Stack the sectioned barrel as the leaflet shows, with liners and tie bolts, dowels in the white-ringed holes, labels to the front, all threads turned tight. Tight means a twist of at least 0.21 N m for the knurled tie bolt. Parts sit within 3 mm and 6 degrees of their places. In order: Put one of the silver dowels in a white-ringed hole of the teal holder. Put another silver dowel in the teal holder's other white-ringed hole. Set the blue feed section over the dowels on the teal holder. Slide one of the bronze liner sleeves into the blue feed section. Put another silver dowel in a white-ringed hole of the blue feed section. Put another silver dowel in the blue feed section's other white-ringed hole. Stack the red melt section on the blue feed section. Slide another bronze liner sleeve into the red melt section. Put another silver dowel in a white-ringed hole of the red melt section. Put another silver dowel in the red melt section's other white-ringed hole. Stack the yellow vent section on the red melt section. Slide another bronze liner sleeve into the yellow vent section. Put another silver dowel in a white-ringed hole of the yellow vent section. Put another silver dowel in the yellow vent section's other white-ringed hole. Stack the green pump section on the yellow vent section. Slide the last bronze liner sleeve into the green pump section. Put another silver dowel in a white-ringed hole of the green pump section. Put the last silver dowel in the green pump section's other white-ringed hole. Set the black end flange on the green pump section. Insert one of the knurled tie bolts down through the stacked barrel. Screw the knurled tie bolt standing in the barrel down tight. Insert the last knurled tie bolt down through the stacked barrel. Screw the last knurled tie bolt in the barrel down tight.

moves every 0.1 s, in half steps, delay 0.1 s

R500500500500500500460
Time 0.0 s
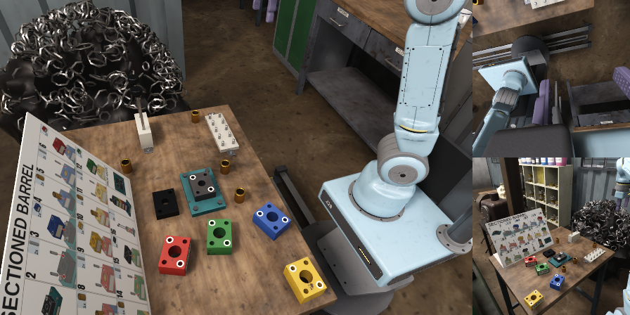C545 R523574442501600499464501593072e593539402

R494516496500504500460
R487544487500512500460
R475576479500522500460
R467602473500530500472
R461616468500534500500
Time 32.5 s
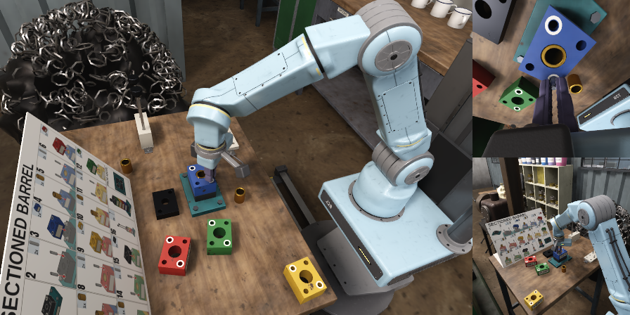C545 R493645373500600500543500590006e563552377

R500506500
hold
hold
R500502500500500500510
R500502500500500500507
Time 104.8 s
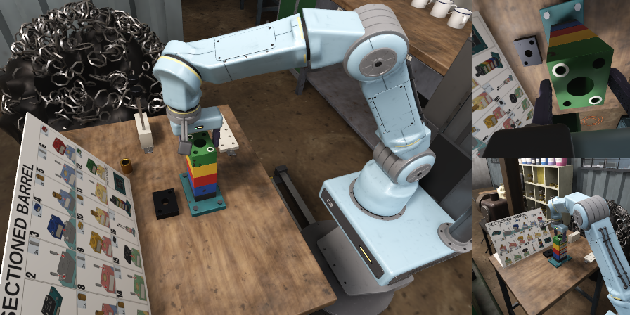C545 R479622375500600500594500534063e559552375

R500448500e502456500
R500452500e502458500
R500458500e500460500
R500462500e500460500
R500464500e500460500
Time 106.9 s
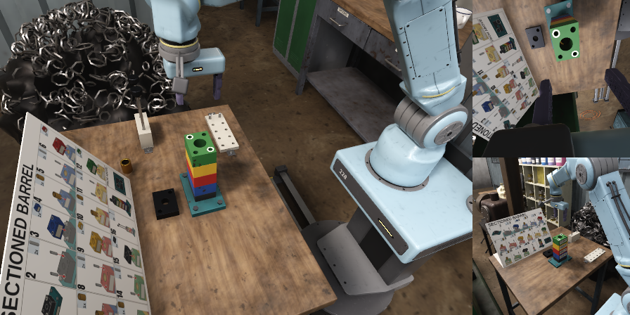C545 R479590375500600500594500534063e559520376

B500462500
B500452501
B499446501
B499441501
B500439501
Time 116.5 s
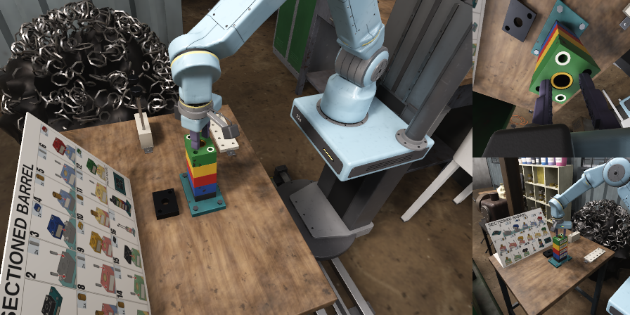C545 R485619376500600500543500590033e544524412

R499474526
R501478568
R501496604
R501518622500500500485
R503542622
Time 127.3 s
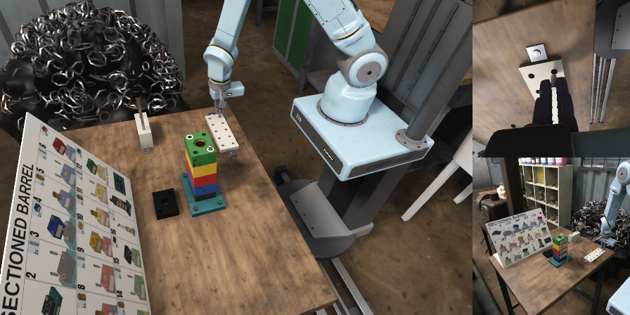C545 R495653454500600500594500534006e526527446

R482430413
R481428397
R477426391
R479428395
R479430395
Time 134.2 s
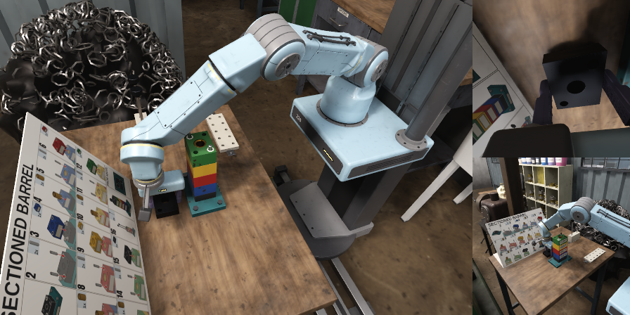C545 R459659365500600500595500531055e522563393

R500384500
R502372500
R502368502
R504374502500498500500
R522380511
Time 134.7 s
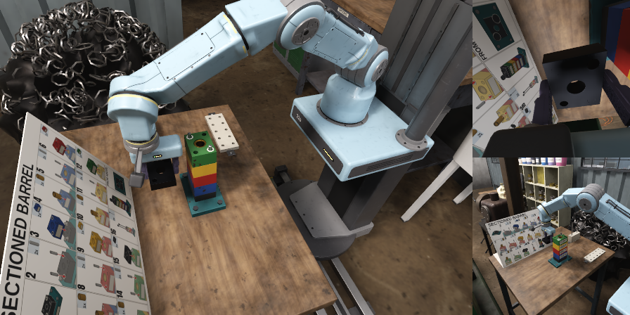C545 R459631365500600500595500531055e528550397

R547396524
R571438535500498498500
R584478544
R580500542502498498500
R563508531
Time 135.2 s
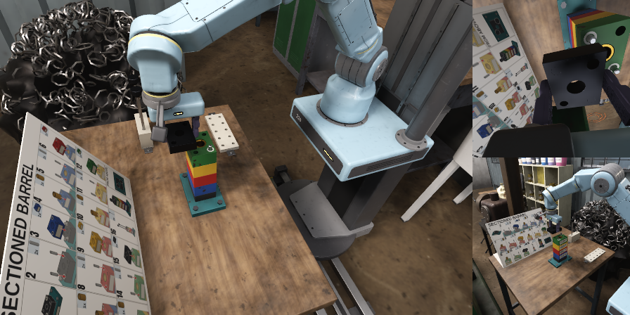C545 R473611372499600500595501533055e542530404

R533510517500498498500
R514504507
hold
hold
hold
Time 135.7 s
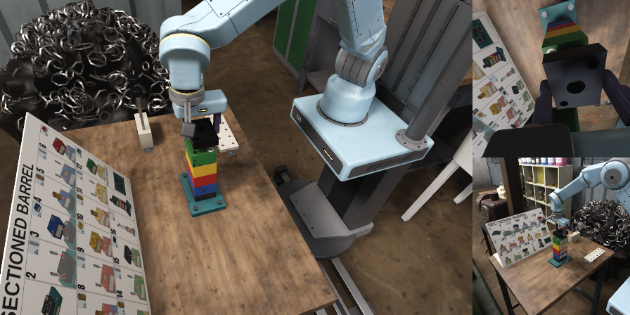C545 R481613376500600500594500534055e548525407

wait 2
R498496500
R496498500
R496504500
R500506498e492502502
R502506500e494502502
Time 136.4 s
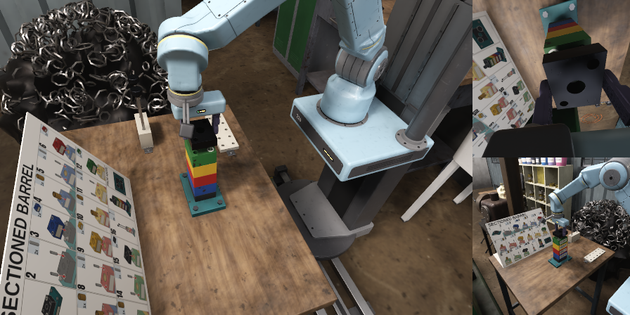C545 R480613376500600500594500534055e547525406

R500508502e496502500
R500508500e496504498
R500512500e494506498
R500518500
R500518502500498498500
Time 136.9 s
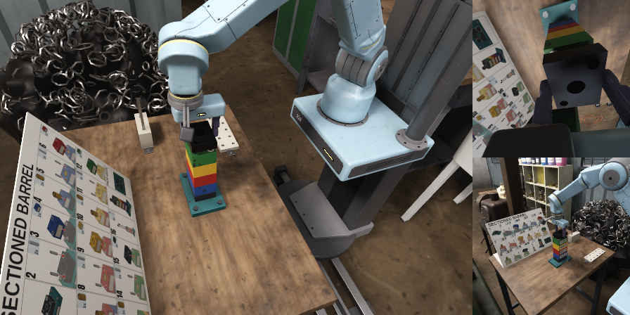C545 R481616376500600500594500534056e546526406

R500506502
R502494500502500502500
R500494500
hold
hold
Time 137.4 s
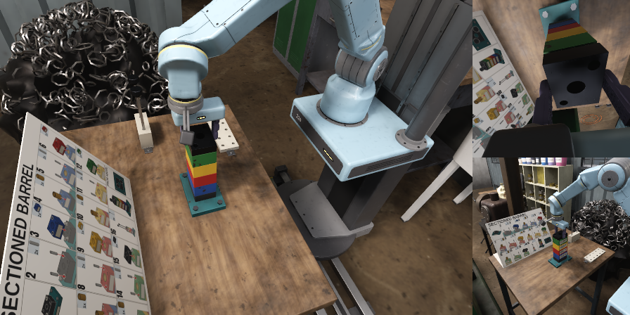C545 R480617376500600500594500534055e546526406

hold
hold
hold
hold
hold
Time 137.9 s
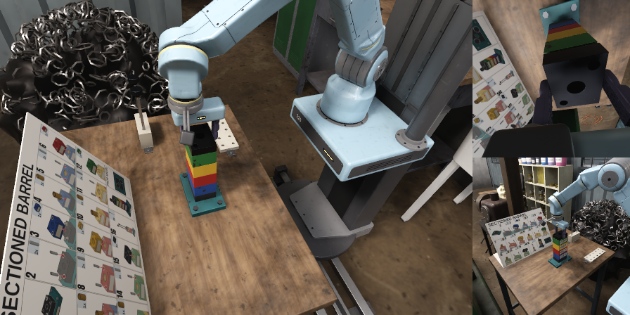C545 R480617376500600500594500534055e546526406

R502500500500500500510
R502500500500500500507
hold
hold
R500490500
R496468500
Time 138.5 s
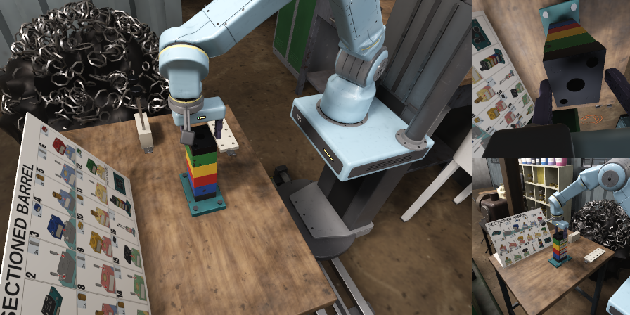C545 R480617376499600500594501534063e546526406

R479460515500498500500
R454470546498492498500
R429484573496488498500
R416494588496486498500
R410500594496484498479
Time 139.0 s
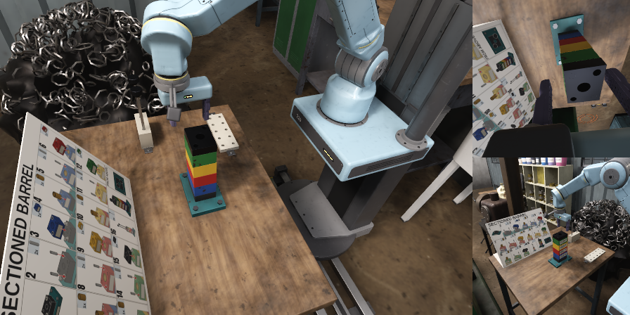C545 R469609387501600498591500540063e538527414

R408502598496484498500
R410500596496484500500
R410500596496484500500
R422506583498486498500
R441512563498490498500
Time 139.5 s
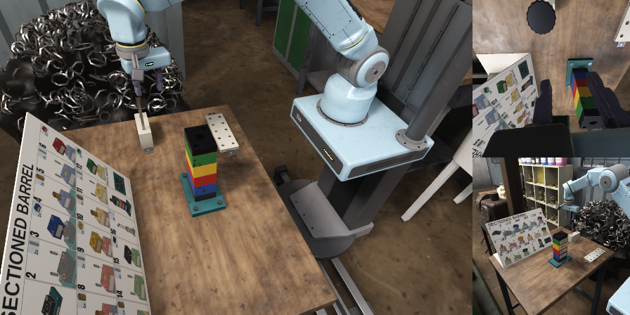C545 R444609414503600495584500554042e519539428

R466512535
R487506513
R496502502500500502500
R500500498
hold
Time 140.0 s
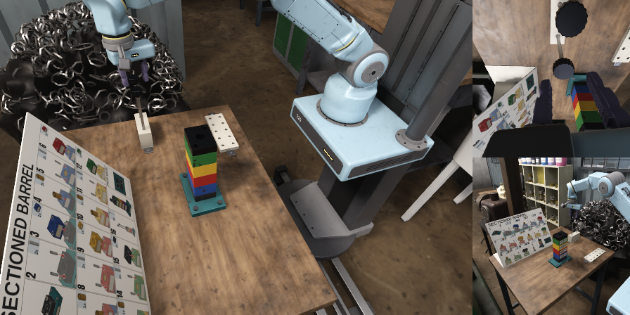C545 R438611420504600494582500557042e515542431

R500506498
R502520498
R504530498
R504534502
R504524502500500500483
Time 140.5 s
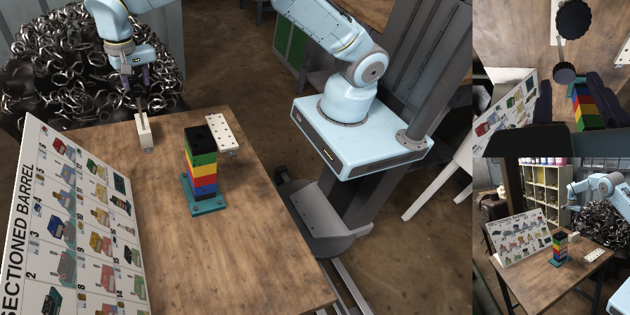C545 R438616420503600494582500557042e515543431

R502512502
R500502500
hold
R500500500500500500492
hold
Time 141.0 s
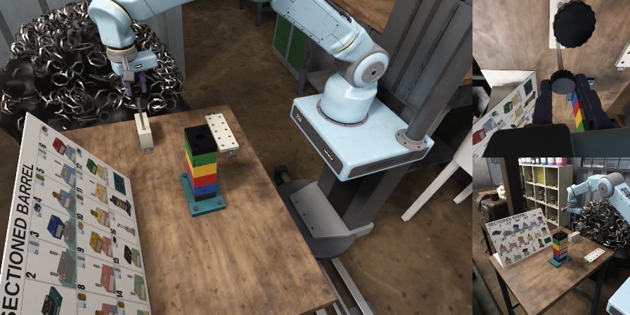C545 R439618420504600494582500557028e514543431

hold
hold
R500486500
R500460500
R500430500
R502412500
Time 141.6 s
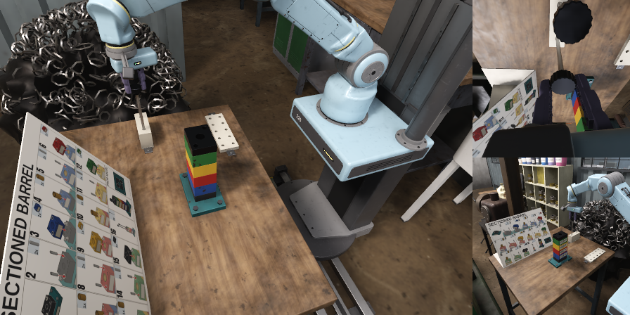C545 R439615420504600494582500557028e515542431

R510412490500498500500
R527426471500494500500
R542432448500492500500
R555434434500490500500
R561432427500488500500
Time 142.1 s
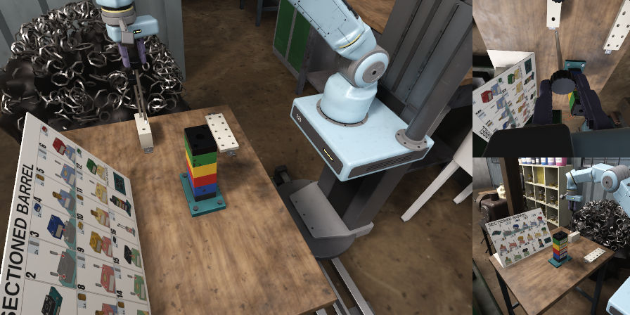C545 R444593414504600494580501560028e522534429

R565430425500488500500
R565430425500490498500
R565432425500490498500
R565436425500488500500
R568442421500488500500
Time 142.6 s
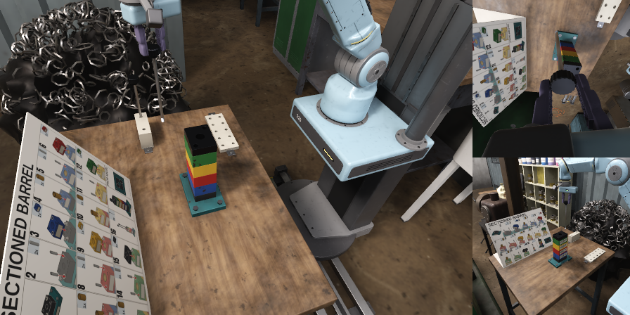C545 R463573392504600495573500568028e539523422

R570456417500488500500
R570478417500488500500
R563494427500490500500
R546508446500494500500
R525512469
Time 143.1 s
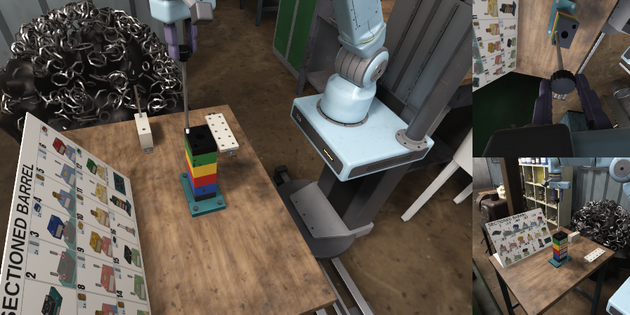C545 R481565371504600496565500576028e549519415

R511506488
hold
R500498500
hold
R500500500
R500502498
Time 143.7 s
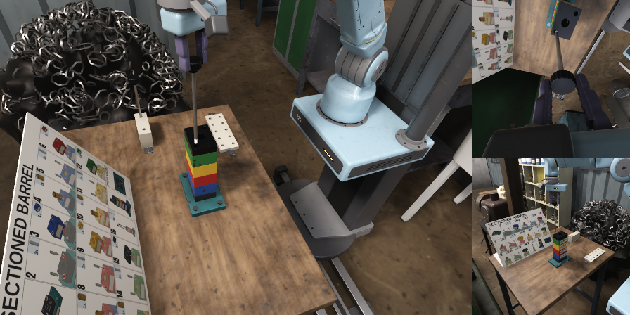C545 R483567368505600495565500576028e549519415

R500506498498498500500
R500510500
R500510500500500500500
R500510500
R500508500
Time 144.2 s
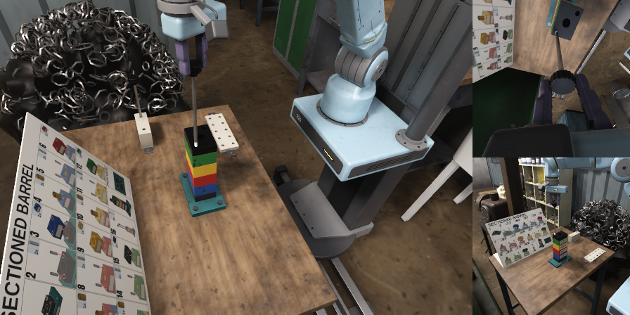C545 R483569368505600495565501576028e549519415

hold
hold
R500518500
R500540500
R500552500
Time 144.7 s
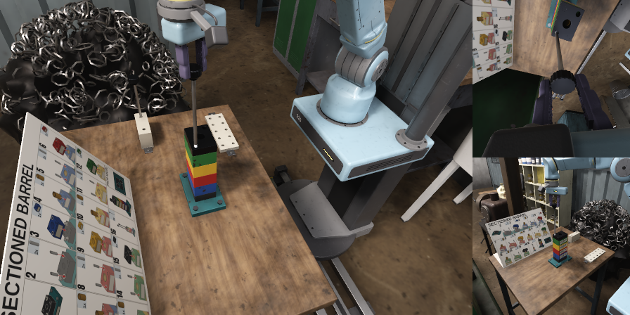C545 R483571368505600495565501576028e549519415

R500554500
R500556500
R500558500
R500554500
R500550500
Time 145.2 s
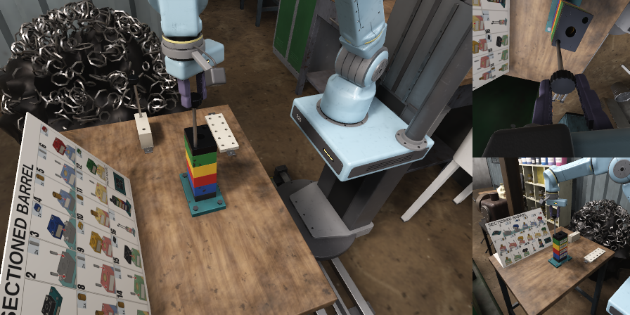C545 R483589368505600495565501576028e548521413

R500544500
R500540502
R500536502
R500534500
R500532500
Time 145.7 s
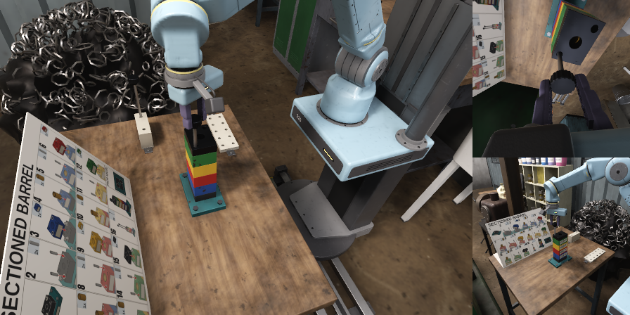C545 R483599368505600495565501576028e547522412

R502530500
R502530500
R500528500
R500524500
R500518500
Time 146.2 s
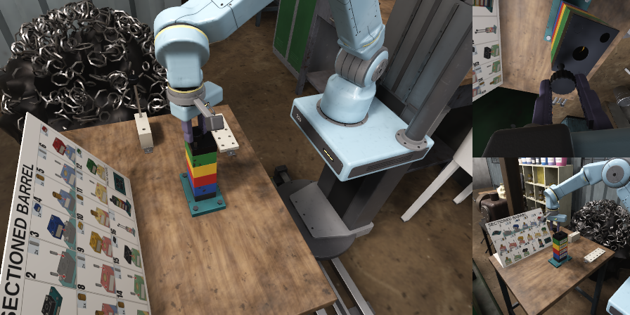C545 R483608368504600495565501576028e545524410

R500510500
hold
hold
R496504504500542500500
R492504508500586498500
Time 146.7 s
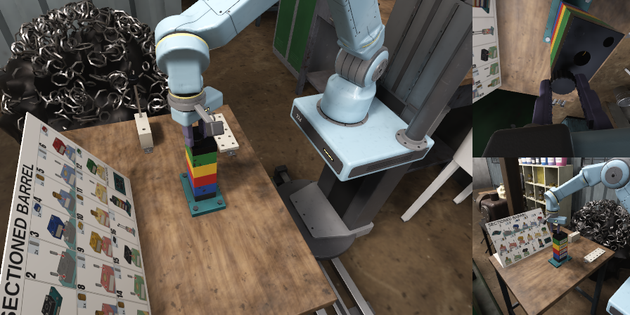C545 R483610368505600495568501574028e545525409

R493504512500604498500
R495504512500604500500
R499504512500604500500
R501504512500604500500
R503504512500606500500
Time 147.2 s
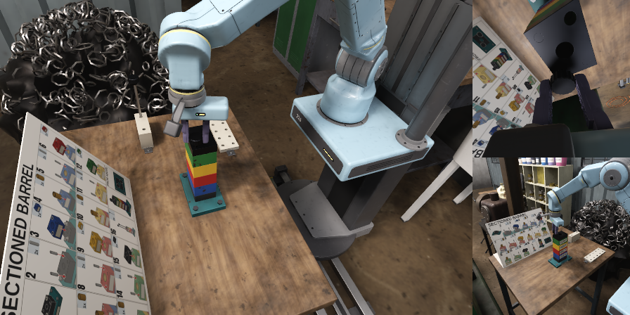C545 R482610371499600493599500486028e551525403

R508504510500604500500
R510504508498604500500
R512504507498604500500
R514504505500604498500
R514504503500602498500
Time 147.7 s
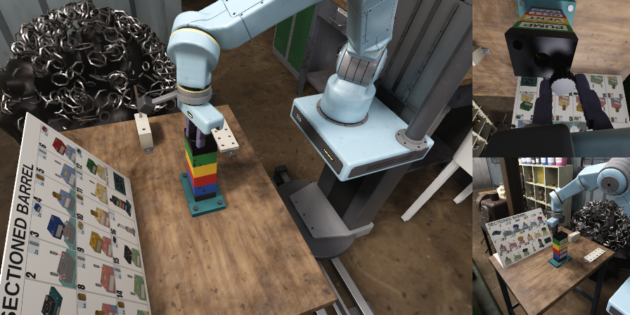C545 R483610374494600497553500415028e558526396

R512504499498582500500
R510506496500562500500e522524463
R510506496500554498500e531546439
R510506496500552498500e536574416
R510508494500554500500e534602405
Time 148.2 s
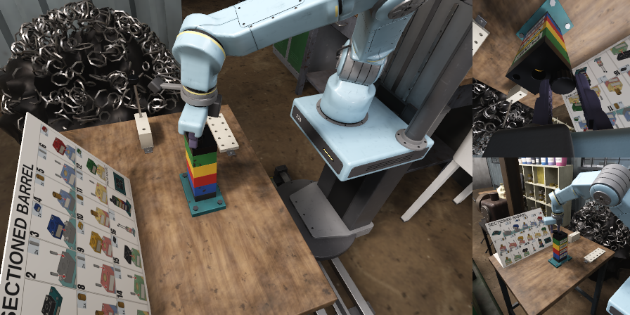C545 R486610375494600502478500402028e568538379

R510508494500556500500e526622407
R510508492502558500500e514636415
R508508492502546500500e503616440
R506508492502524500500e499572468
hold
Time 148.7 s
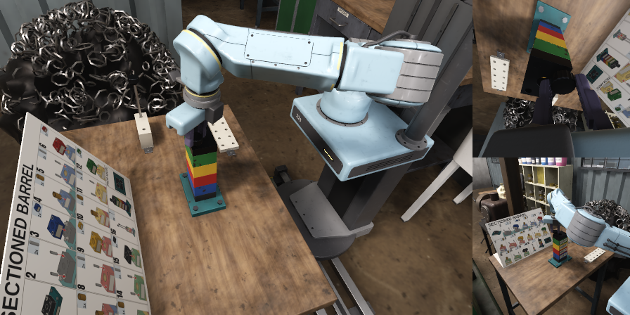C545 R487610374494600504436500423028e571565362

hold
R500500498500500500500
hold
hold
hold
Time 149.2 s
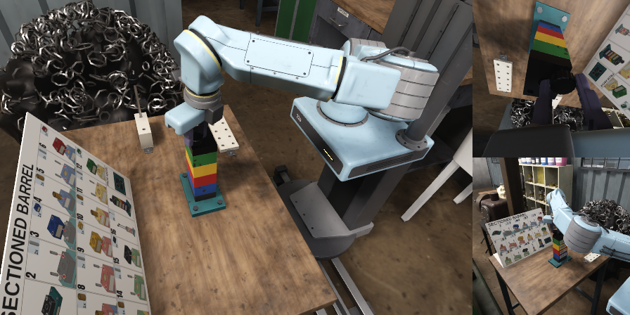C545 R487610374494600505435500424028e571565361

R500500500
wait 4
R500500500500500500513
hold
hold
hold
R500502502498480496500
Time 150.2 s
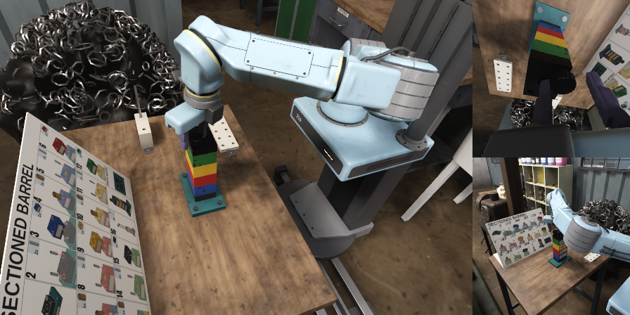C545 R487610374494600505435500424041e570565361

R498506508494436490500
R494506510495402488500
R488502505496392494500
R482498499498390498500
R482498497500390500500
